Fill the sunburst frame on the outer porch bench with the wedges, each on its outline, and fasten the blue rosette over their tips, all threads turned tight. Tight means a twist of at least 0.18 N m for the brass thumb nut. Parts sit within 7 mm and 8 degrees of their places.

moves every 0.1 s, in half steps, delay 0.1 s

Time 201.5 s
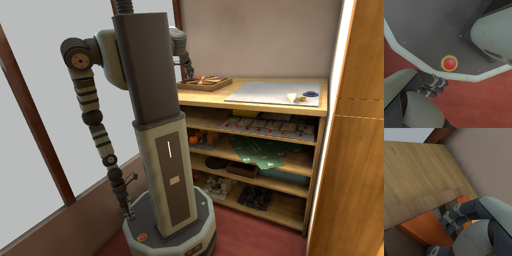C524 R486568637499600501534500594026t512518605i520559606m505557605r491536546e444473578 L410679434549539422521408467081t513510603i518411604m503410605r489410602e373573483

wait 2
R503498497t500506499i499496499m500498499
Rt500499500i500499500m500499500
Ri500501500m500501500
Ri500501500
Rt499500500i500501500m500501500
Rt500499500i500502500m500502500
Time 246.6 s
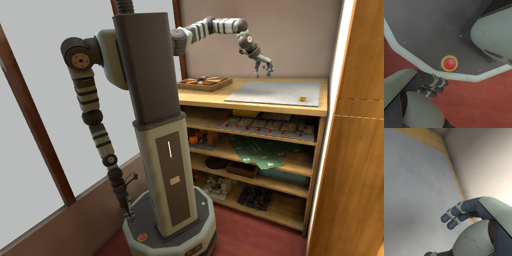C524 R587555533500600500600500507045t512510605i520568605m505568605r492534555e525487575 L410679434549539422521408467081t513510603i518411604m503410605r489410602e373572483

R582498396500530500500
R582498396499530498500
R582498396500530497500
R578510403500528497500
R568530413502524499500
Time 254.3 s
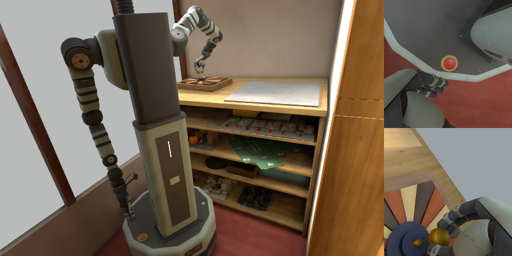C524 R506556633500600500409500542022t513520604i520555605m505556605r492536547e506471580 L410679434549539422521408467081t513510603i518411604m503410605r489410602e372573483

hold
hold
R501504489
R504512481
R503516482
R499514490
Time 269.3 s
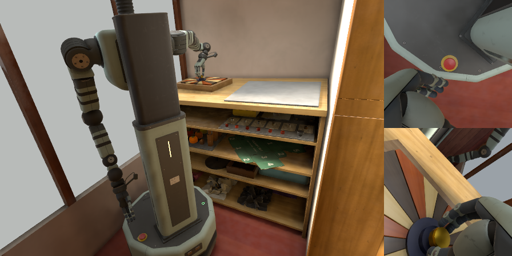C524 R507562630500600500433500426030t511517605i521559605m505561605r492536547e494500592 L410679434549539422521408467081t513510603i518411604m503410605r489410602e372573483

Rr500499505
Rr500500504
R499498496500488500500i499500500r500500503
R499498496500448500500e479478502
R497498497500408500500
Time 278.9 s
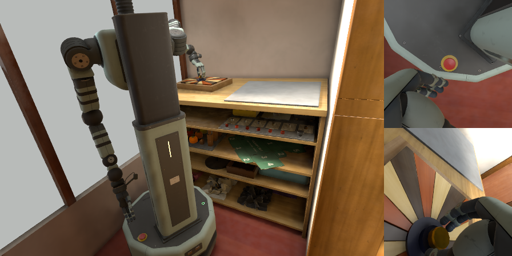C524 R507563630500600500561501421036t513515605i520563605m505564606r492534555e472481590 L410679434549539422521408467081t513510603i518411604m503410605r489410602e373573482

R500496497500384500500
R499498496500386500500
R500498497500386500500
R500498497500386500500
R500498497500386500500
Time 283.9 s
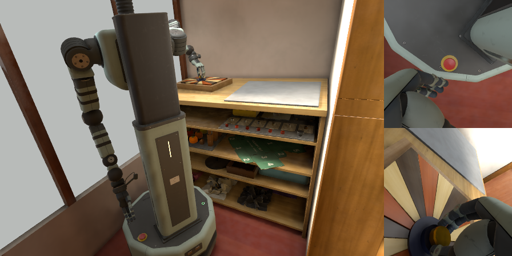C524 R507563630500600500548500412021t509522604i520555605m506557606r492536547e474485591 L410679434549539422521408467081t513510603i518411604m503410605r489410602e373573483

hold
hold
hold
hold
R502496496500502500500t503518494
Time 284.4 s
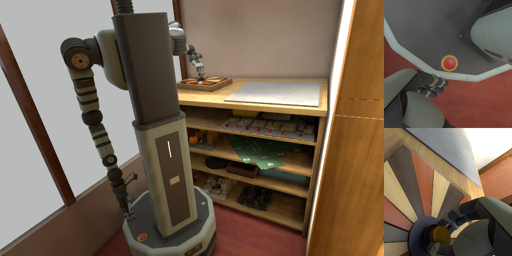C524 R507564630501600500548500412021t514522604i520556605m505556605r492536547e474486591 L410679434549539422521408467081t513510603i518411604m503410605r489410602e373573483

R499496496500510500500
R500494494500518500500
R500494494501522502500
R499494496501522502500
R499494496500522500500
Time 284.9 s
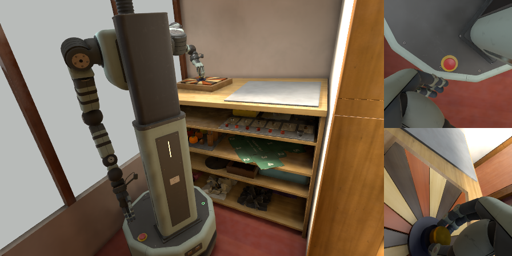C524 R507563630500600500540500409021t512522604i520555605m505556605r492536547e475488592 L410679434549539422521408467081t513510603i518411604m503410605r489410602e373573483

R499494496500522500500
R499494496500522500500
R498494494502522499500t508519494
R498494494502518499500
R496494495500512500500
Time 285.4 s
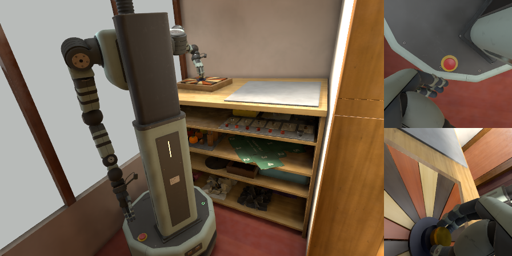C524 R508563630500600500520500402020t509522604i520554605m505557605r492536547e478492593 L410679434549539422521408467081t513510603i518411604m503410605r489410602e373573483

R496494495501510502500t511519494
R496494495501508502500
R496494495500508500500
R496494495500508500500
R496494495501508502500
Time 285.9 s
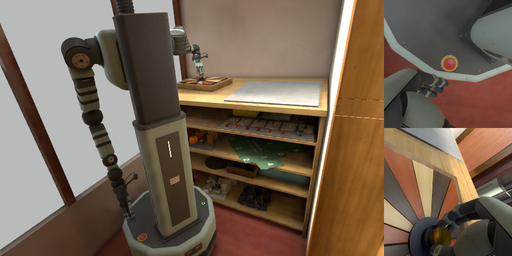C524 R508563630500600500512500401020t509522604i521554605m506557605r492536547e480493593 L410679434549539422521408467081t513510603i518411604m503410605r489410602e373573483

R496494495501508502500t512519494m499489496
R496494495500510500500
R496494495500510500500
R496494495501508502500
R499496496500498500500
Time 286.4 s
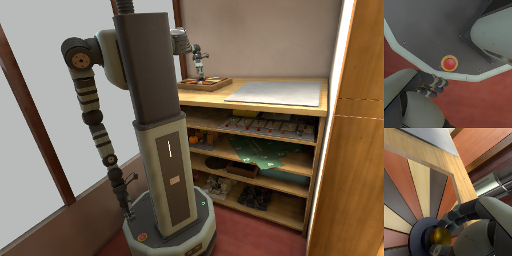C524 R508563630500600500506500400020t510523604i521554605m506557606r492536547e481494593 L410679434549539422521408467081t513510603i518411604m503410605r489410602e373573483

hold
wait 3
Rt508513497i498496499m499492498
Rt502503500i500499500m500498500
Rt500499500i500501500m500501500
hold
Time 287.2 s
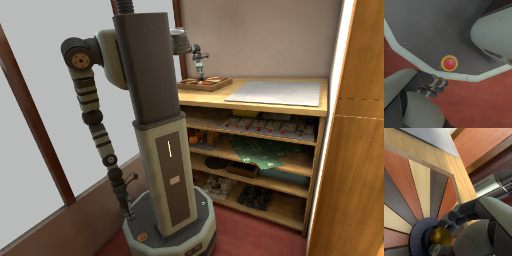C524 R508563630500600499507499400022t511521605i521554605m506558606r492536547e480494593 L410679434549539422521408467081t513510603i518411604m503410605r489410602e373573483

Rt501500500i500501500m500501500
Rt501500500i500501500m500501500
Rt501497500i500504500m500504500
Rt501493500i500510500m500506500r500499503
Rt502489500i499513500m500509500r500499504
Rt501489500i499513500m500510499r500500505
Rt501489500i499511500m500511499r500499505
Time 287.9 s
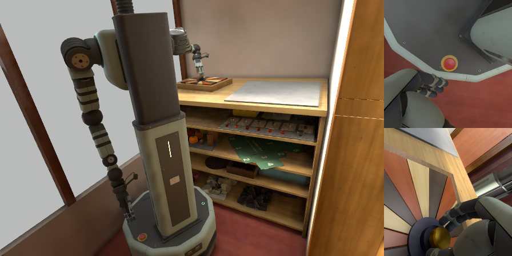C524 R507563630500600500507500400037t512514605i521564605m506565606r492535549e481494593 L410679434549539422521408467081t513510603i518411604m503410605r489410602e373573483

Rt500490500i500510500m500511499r500499504
Rt500490500i500510500m500510500r500499503
hold
hold
Ri500501500
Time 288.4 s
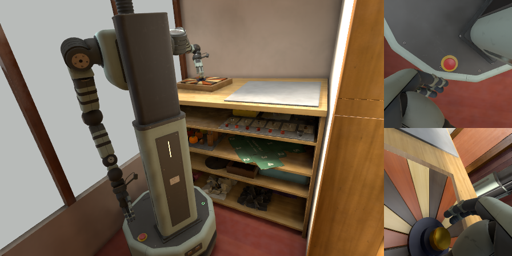C524 R508563630500600500507500400068t512499605i520580605m506580605r492534555e481494593 L410679434549539422521408467081t513510603i518411604m503410605r489410602e373573483

R499490496
R499468496
R504442492500494500500
R517422477500482500500
R535418460500468500500
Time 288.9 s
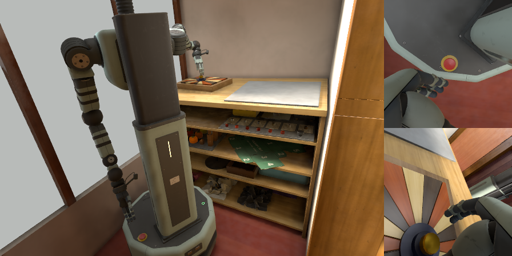C524 R508555629500600500510500400071t512497605i520581605m506581605r492534555e480490592 L410679434549539422521408467081t513510603i518411604m503410605r489410602e373573483

R552434440500452500500
R566458429500440500500
R572480424500434500500
R572490424499432498500
R570496425499432498500
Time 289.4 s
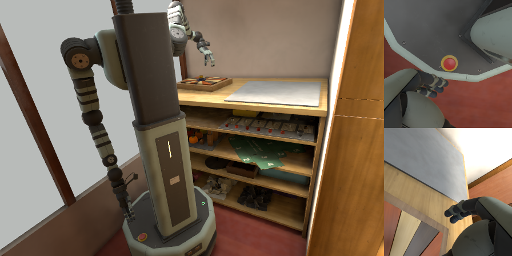C524 R524543613500600501556501417071t512497605i520581605m506581605r492534555e481463582 L410679434549539422521408467081t513510603i518411604m503410605r489410602e373573483

R569498426499434498500e522438445
R569498426500436500500e520448446
R562498431500440500500e523456449
R550498442499450498500e525468458
R538498458499464498500e521480469
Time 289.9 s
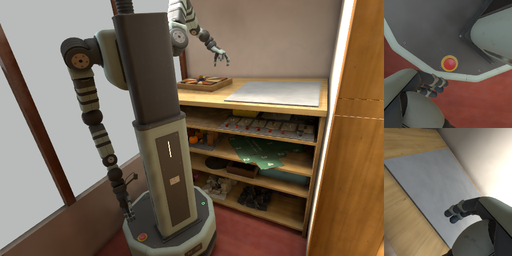C524 R542543595499600501592501461071t512497605i520581605m506581605r492534555e488447567 L410679434549539422521408467081t513510603i518411604m503410605r489410602e373573483

R520498478500482500500
hold
hold
hold
hold
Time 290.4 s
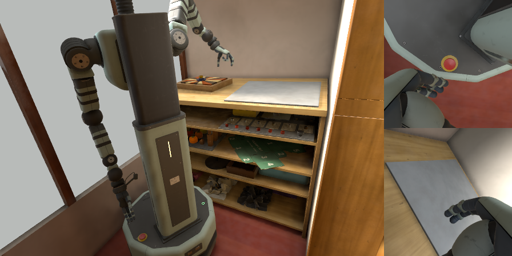C524 R545544591500600501596501472071t512497605i520581605m506581605r492534555e491444562 L410679434549539422521408467081t513510603i518411604m503410605r489410602e372573483

hold
hold
hold
hold
hold
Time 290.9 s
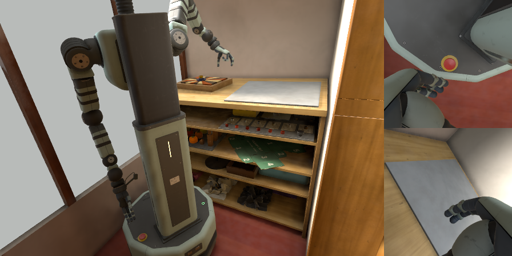C524 R545544591500600501596501472071t512497605i520581605m506581605r492534555e491444562 L410679434549539422521408467081t513510603i518411604m503410605r489410602e372573483

hold
hold
hold
hold
hold
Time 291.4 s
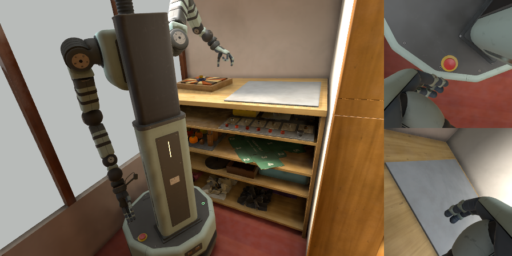C524 R545543591500600501596501472071t512497605i520581605m506581605r492534555e491444562 L410679434549539422521408467081t513510603i518411604m503410605r489410602e373573483

done
